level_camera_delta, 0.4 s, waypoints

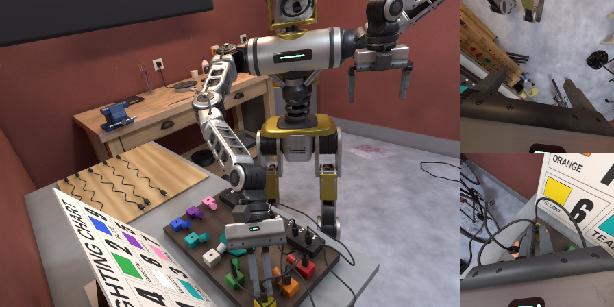R -10 461 329, 1 71 -71, -100 0 -1, 11. L 350 265 714, 0 100 0, 97 0 -23, 110. Base. Camera 524, -7 47 88, 99 15 0

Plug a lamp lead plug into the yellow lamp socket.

R500498500500500499511 L500500500500500500500 B500500500
